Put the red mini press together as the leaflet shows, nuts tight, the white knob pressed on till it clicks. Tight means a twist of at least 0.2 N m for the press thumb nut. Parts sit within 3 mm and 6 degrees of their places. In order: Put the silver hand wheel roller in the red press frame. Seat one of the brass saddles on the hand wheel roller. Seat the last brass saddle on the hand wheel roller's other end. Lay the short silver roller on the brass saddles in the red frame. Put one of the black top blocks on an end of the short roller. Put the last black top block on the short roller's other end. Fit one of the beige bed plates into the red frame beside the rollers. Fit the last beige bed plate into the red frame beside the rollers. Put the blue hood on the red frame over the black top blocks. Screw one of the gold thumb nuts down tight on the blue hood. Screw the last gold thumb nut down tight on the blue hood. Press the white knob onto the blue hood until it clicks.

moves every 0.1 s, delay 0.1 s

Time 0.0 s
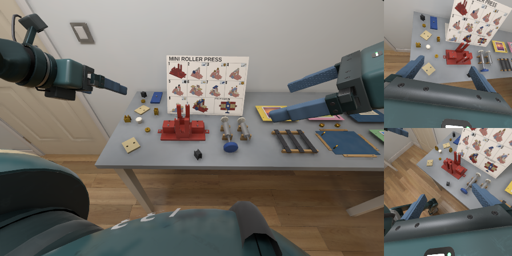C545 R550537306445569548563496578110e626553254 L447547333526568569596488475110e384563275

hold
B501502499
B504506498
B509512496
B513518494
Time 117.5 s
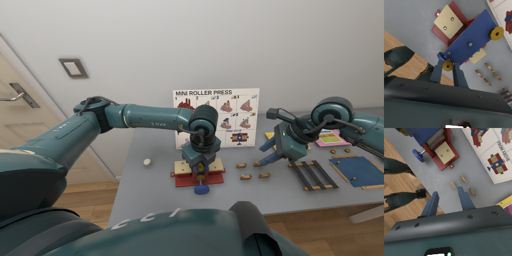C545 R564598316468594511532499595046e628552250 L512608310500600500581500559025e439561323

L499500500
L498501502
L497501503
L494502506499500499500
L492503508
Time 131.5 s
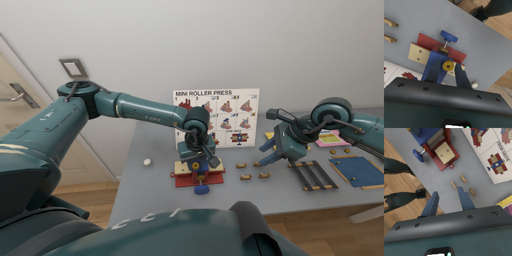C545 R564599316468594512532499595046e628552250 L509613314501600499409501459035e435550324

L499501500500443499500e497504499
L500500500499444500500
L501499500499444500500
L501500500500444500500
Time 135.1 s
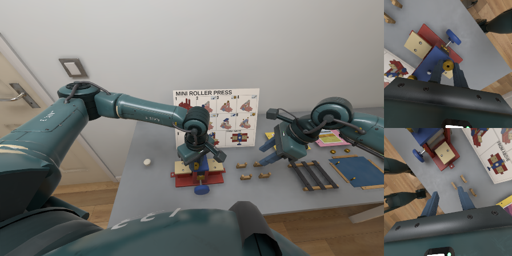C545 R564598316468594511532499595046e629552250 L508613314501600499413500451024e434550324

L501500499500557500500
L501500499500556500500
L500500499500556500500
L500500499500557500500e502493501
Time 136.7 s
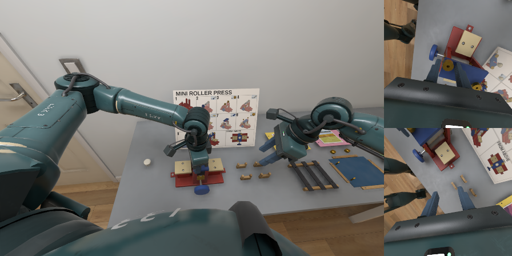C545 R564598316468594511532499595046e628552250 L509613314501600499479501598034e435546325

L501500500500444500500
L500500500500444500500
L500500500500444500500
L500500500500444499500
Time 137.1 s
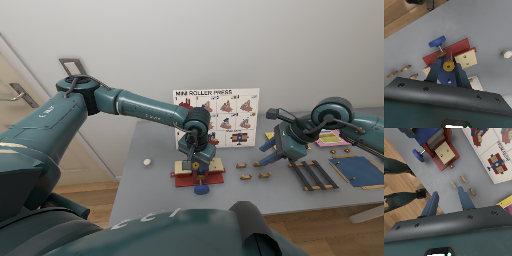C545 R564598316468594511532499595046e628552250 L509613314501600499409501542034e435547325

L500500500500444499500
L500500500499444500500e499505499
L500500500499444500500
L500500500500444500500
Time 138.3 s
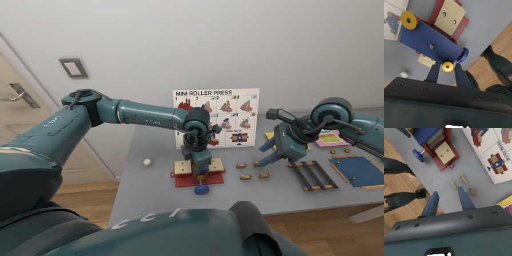C545 R564598316468594511532499595046e628552250 L509613314501600499552499414034e434555323

L500500500499445500500
L500501500500444500500
L500501499500444500500
L500500499499444500500e501506498
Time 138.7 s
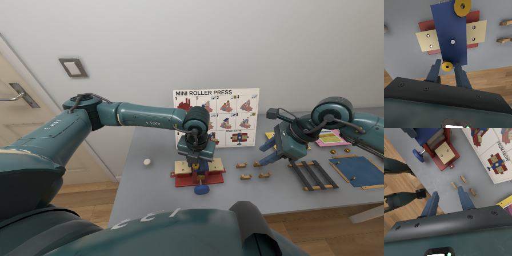C545 R564598316468594511532499595046e628552250 L509613314502600499598498482034e434559322

L500500500499444500500
L500500501500444500500
L500500500500449500465
L500500499500472500500
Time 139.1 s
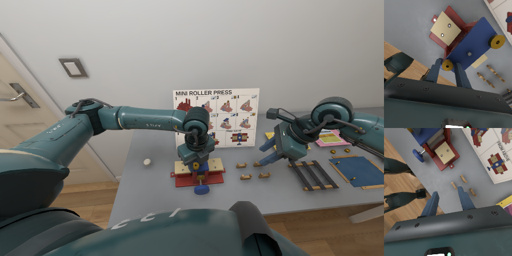C545 R564598316468594511532499595046e628552250 L509613314502600499578499562034e433563321

L500500499500499500500
L500500500500527500500
L500500500500547500500
L500500501500554500500
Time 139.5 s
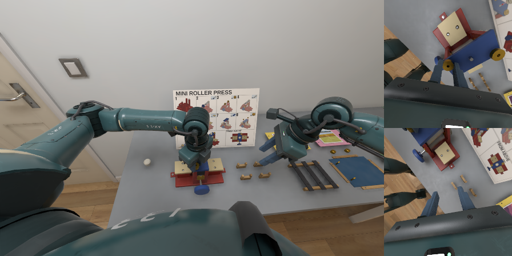C545 R564598316468594511532499595046e628552250 L509613314502600499574499567024e434563321

L501500501500556500500
L501500501501556500500e501488504
L501500501501556500500
L501500501501556500500
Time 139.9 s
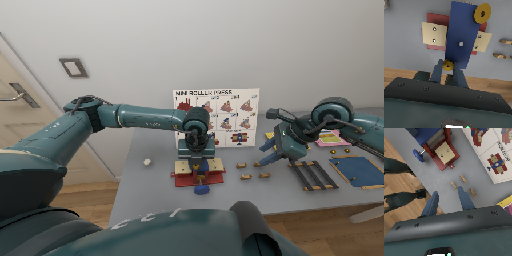C545 R564598316468594511532499595046e629552250 L509613314501600499600498491024e434559322

L502500501501555500500
L502500501501556500500
L502500501501557499500
L502500501501556499500
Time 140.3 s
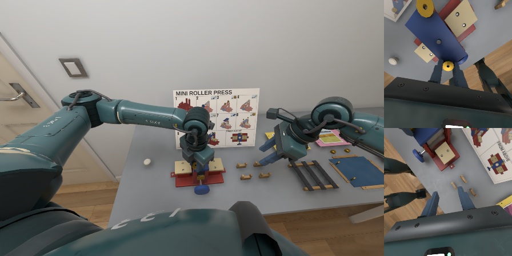C545 R564598316468594511532499595046e629552250 L509613314501600499567498426024e434556323

L502500500501556499500
L503500500501556499500
L503500500501556500500
L503500500501556499500
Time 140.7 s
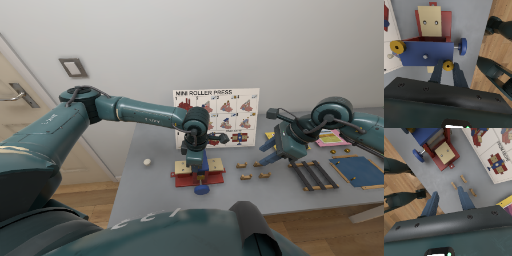C545 R564598316468594511532499595046e629552250 L508613314501600499479499402024e434553324

L502500500500556499500
L502500499500556499500e501490502
L502500499500557499500
L502500499500557499500
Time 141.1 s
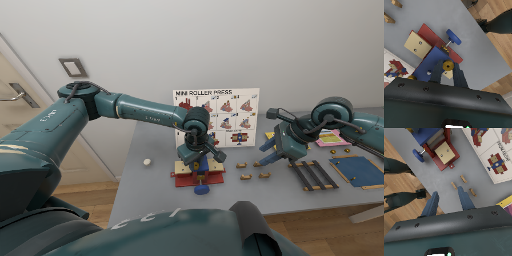C545 R564598316468594511532499595046e629552250 L508613314501600499413500451024e434549324

L502500499500556499500
L501500499500556499500
L501500499500556499500
L501500499500556500500
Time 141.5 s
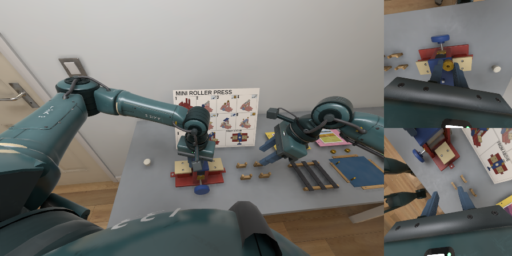C545 R564598316468594511532499595046e628552250 L509613314501600499406501534024e435547325

L501500499500556500500
L500500500500556500500
L500500500501552500500
L500500500501533500500
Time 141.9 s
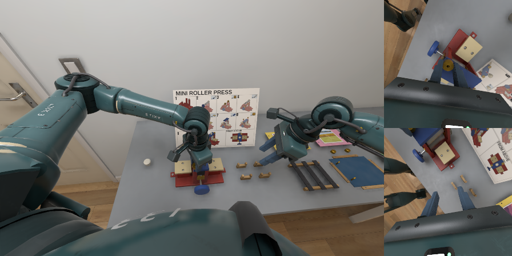C545 R564598316468594511532499595046e628552250 L509613314501600499463502593024e435545325

hold
hold
hold
L500500500500496500510
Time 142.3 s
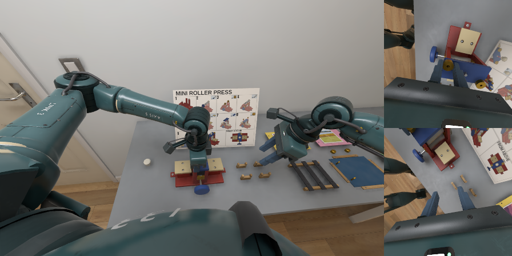C545 R564598316468594511532499595046e628552250 L509613314501600499491501600024e435544325

L500500500500489500500
L500500500500471500500e500499500
L500500500500453500500
L500500500500445500500
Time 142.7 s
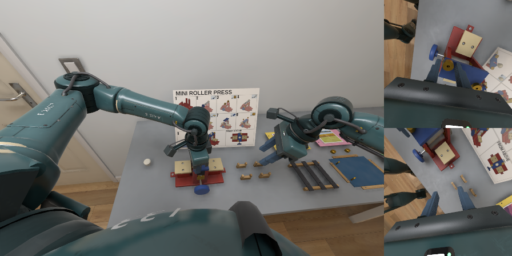C545 R564598316468594511532499595046e628552250 L509613314501600499478502597034e435545325

L500500500500443500500
L500500500500443500500
L500500500500443500500
L500500500500443500500e499502500
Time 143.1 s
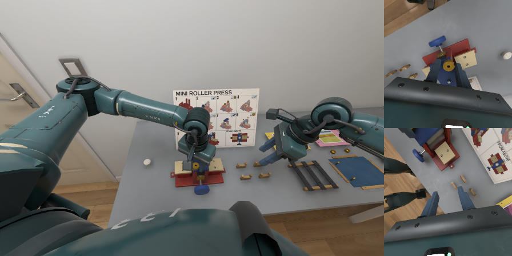C545 R564598316468594511532499595046e628552250 L509613314501600499409501540034e435548325

L500500500500443500500
L500500500500444500500
L500500500499444499500
L500500500499443499500
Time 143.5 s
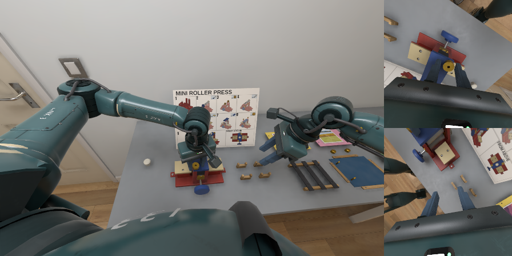C545 R564598316468594511532499595046e628552250 L509613314501600499410501457034e435549325

L500500500500443500500
L500500500500444500500
L501500500500444500500e500504499
L500500500499443500500
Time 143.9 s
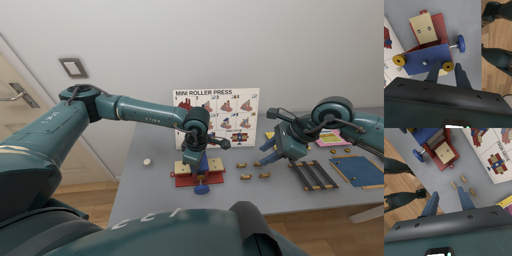C545 R564598316468594511532499595046e628552250 L509613314502600499474500404034e434553324

L500500500500443500500
L500501500500443500500
L500500499500444500500
L500500500499443500500e500505499
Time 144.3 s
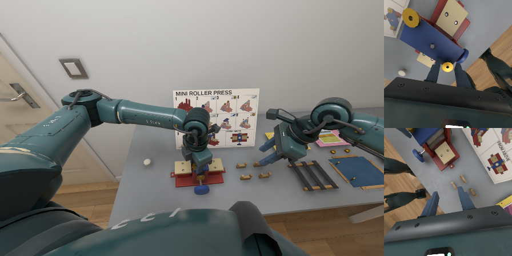C545 R564599316468594511532499595046e628552250 L509613314502600499556499417034e434556323

L500500500499443500500
L500500500500443500500
L500500500500448500500
L500500500500468500500
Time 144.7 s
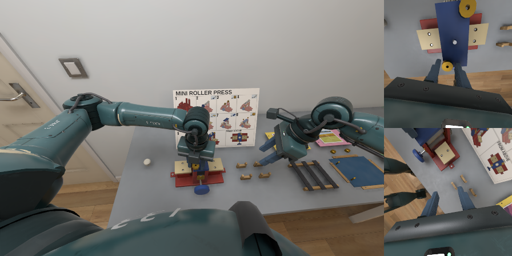C545 R564598316468594511532499595046e628552250 L509613314502600499598498478034e434559322

L500500500500488500500
hold
hold
L500500500500505500466
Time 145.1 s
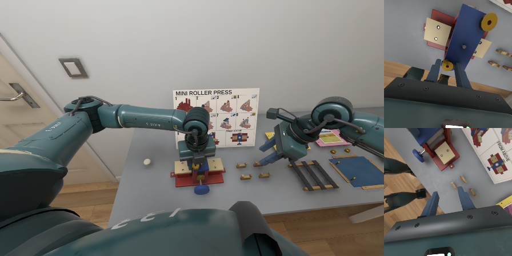C545 R564598316468594511532499595046e628552250 L509613314502600499598498518034e434560322

L500500500500512500500
L500500500500529500500
L500500500500547500500
L500500500501556500500
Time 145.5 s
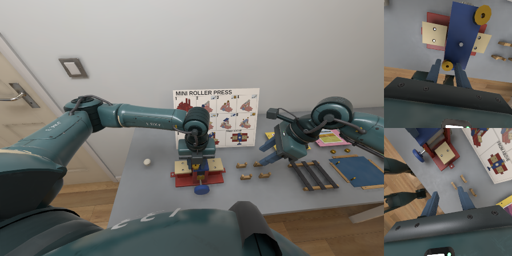C545 R564598316468594511532499595046e628552250 L509613314502600499600498495034e434559322

L500500500501558500500
L501500500500558500500
L501500500500558500500e501488503
L501500500500558500500
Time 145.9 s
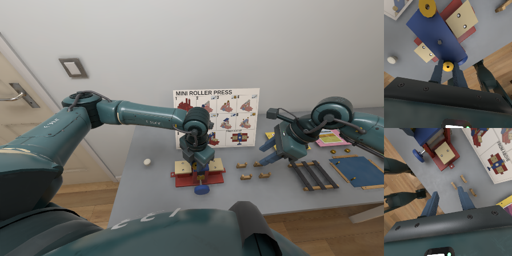C545 R564598316468594511532499595046e628552250 L509613314501600499562499421023e434556323

L501500500500558500500
L501500500501558500500
L501500500501558500500
L501500500500558499500
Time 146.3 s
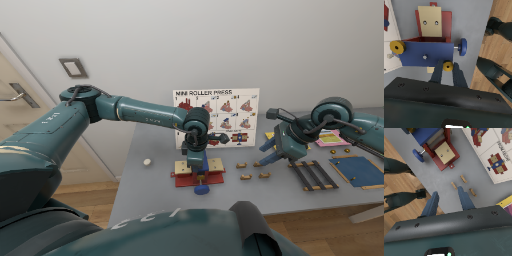C545 R564598316468594511532499595046e628552250 L509613314501600499479499402023e434552324

L501500500500558499500
L501500500501558500500
L501500500501555500500
L501500500500542499500
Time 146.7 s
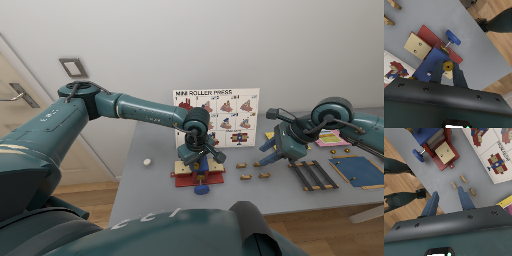C545 R564598316468594511532499595046e629552250 L509613314501600499412500453023e435550324

L501500500500526499500
L501500500500520500500
L501500500500518500500
L501500500500518499500
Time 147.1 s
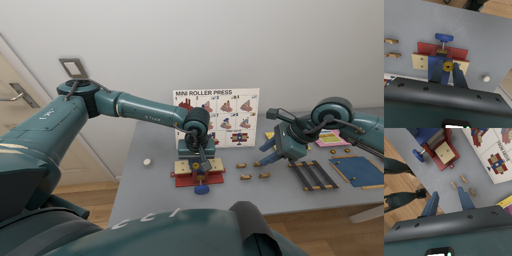C545 R564598316468594511532499595046e629552250 L509613314501600499400501501023e435549325

L501500500500518499500
L501500500500518500500
L501500500500518500500
L501500500500518499500
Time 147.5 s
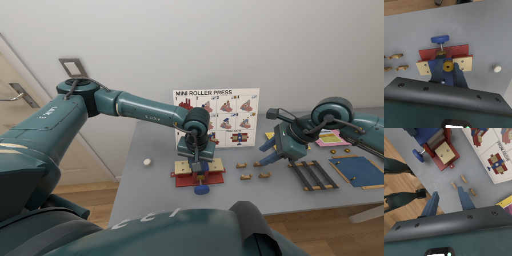C545 R564598316468594511532499595046e629552250 L509613314501600499404501528023e435548325

L501500500500518499500
L501500500500518500500
L501500500500518500500
L501500500500518499500
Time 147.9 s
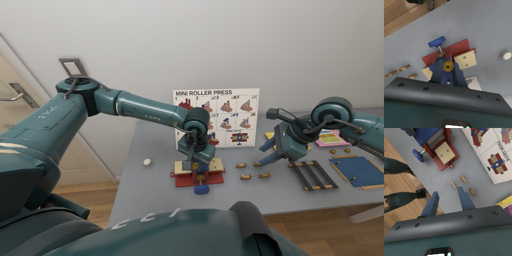C545 R564598316468594511532499595046e629552250 L509613314501600499415501553023e435547325

L501500500500518499500
L501500500500514500500
L501500500500510500500e501495501
L500500500500499500500
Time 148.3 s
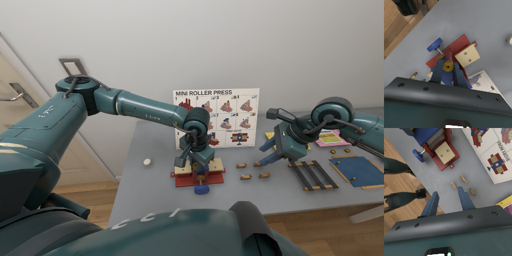C545 R564598316468594511532499595046e629552250 L509613314501600499430502571023e435547325

hold
hold
hold
hold
L500500500500505500500
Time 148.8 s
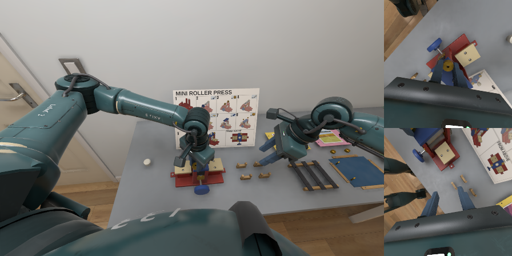C545 R564598316468594511532499595046e628552250 L509613314501600499430501571023e435546325

L500500500500510500500
L500500500500509500500
hold
hold
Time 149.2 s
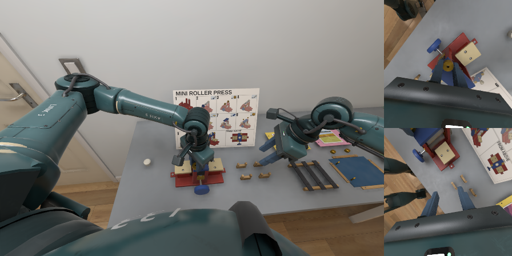C545 R564598316468594511532499595046e628552250 L509613314501600499436501577023e435546325

hold
hold
L500500500500502500515
hold
hold
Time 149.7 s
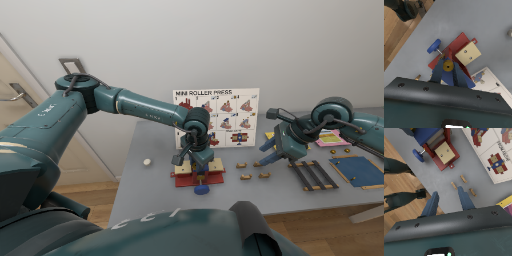C545 R564598316468594511532499595046e628552250 L509613314501600499437501577027e435545325

hold
L500497500
L500491500
L497485501500495500500
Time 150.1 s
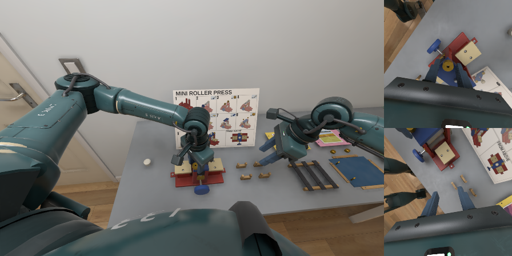C545 R564598316468594511532499595046e628552250 L509613314501600499437501578038e435545325

L492481503499488501500
L485480506498478501500
L479483508498468501500
R495500502500500499500 L475489509497462502500
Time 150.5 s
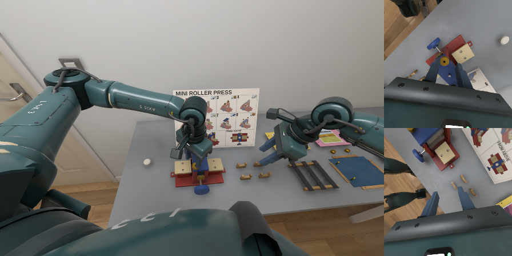C545 R564598316468594511532499595046e628552250 L505605315500600498424502565038e431542324

R488500506499500498500 L473492510496459502500
R476500513498499495500 L471494511496458501520
R463500520497498492500 L471496510496458500500
R453501525497498491500 L472498511497459500500
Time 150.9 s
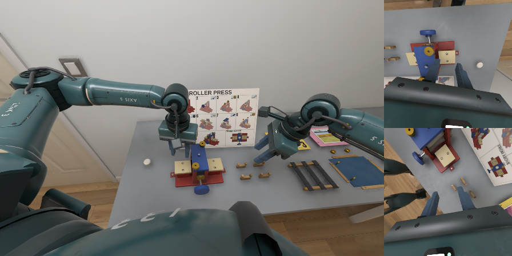C545 R559598319471595510531500595046e624552257 L493601319501600492400502510042e418541319

R449503528497498490500 L472501511497458499500
R447505529497498489500 L473503511496458498500
R447507529497498489500 L473505511496458498500
R450509527498498490500 L473508511497458498500e473500476
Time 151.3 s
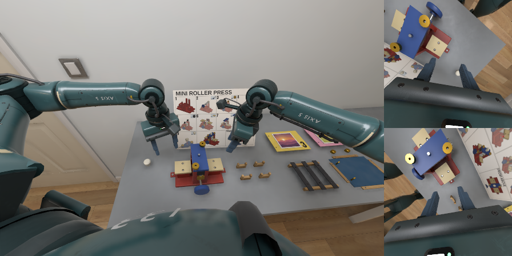C545 R540599329484599505528500596046e602549279 L483601323507599489411502455058e404542311

R459511523498498492500 L474512511498459497500e476498476
R471512516499498494500 L476514511499459497500
R484511509500499497500 L478516511499458497500
R493507505500500499500 L479519510499458496500
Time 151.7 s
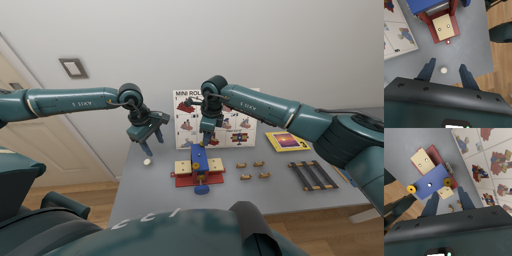C545 R519604340499600500525501597046e575548289 L470606329519598494462501407058e394541300

L480521510500458496500
R500501500 L481522510501458496500
L483524510502459497500
L484526509502459497500
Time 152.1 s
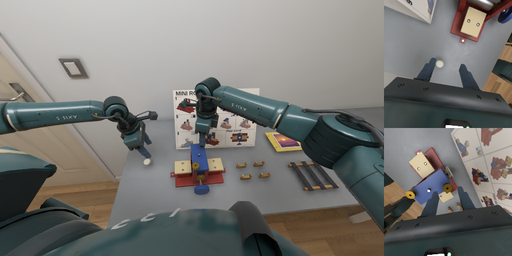C545 R517606341500600500525500597046e572548290 L461615334525597507526500403058e387543291

L485527508503458497500
L487526507503461497500
L489525505503467497500
L492522504502476498500
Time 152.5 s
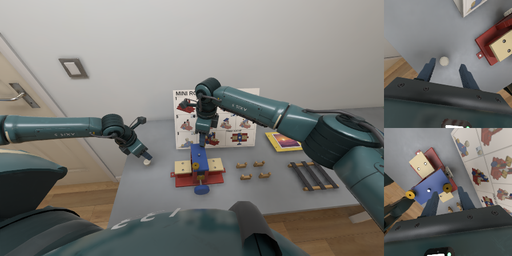C545 R517606341500600500525500597046e572548290 L455626337519595524577500436058e386545288

L496515502501486499500
L498509501501493500500
hold
L500500500500500500500
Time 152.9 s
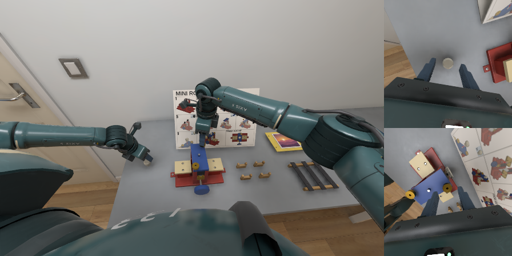C545 R517606341500600500525500597046e572548290 L452634339514594530591500458058e387547290

hold
hold
R499505500500499500492 L500500500
R499510499
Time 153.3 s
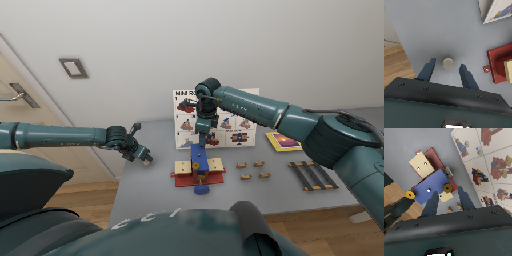C545 R517606341500600500525500597046e572548290 L452634339514594530591500458058e387547290

R499515499
R500517499501500500500
R500514500
R500508500
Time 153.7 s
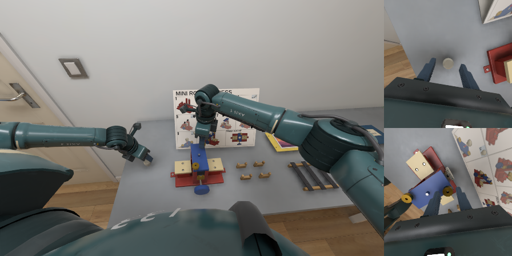C545 R517612341500600500524500597038e572551289 L452634339514594530591500458058e387547290

R499504500
hold
hold
R500500500500500500462
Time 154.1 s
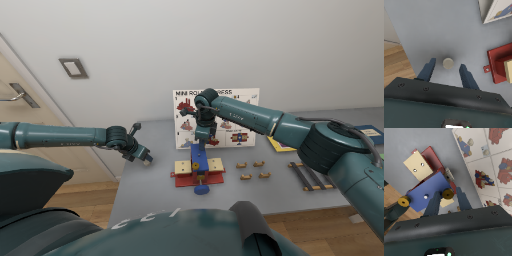C545 R517614341500600500524500597038e571552289 L452634339514594530591500458058e387547290

hold
hold
hold
hold
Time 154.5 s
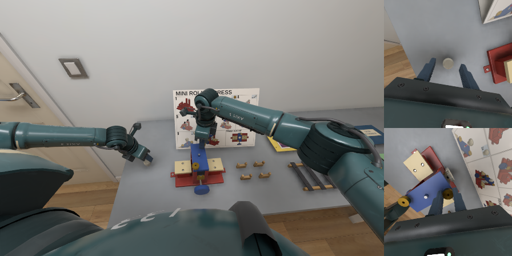C545 R517614341500600500524500597024e571552289 L452634339514594530591500458058e387547290

hold
R500500500500501500500
R500500500500506500500
R500500500500512500500
R500500500500516500500
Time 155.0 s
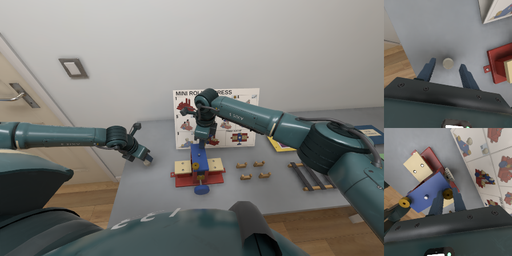C545 R517614341500600500529500596023e571553289 L452634339514594530591500458058e387547290

R500500500500515500500
R500500500500510500500
hold
hold
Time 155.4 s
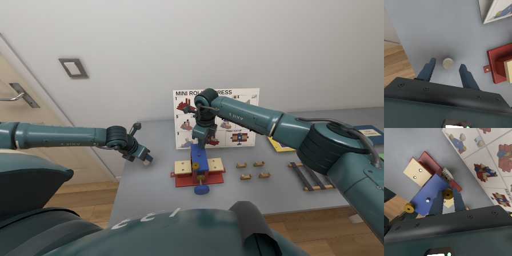C545 R517614341500600500544500590023e571553289 L452634339514594530591500458058e387547290

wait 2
L501506500500499500492e503499505
L502513500
L503519500500499500500
L501523498
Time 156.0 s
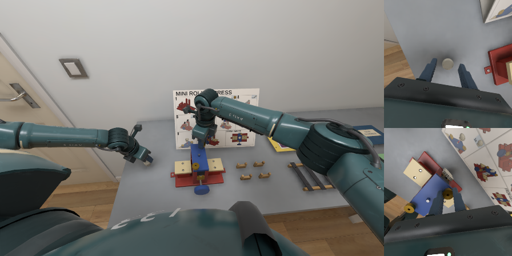C545 R517614341500600500544500590023e571553289 L453637339514594530591500458050e388548291

L501519499
R500500500500501500515 L500512500500500500460
L500506500500500500460
L500502500500500500460
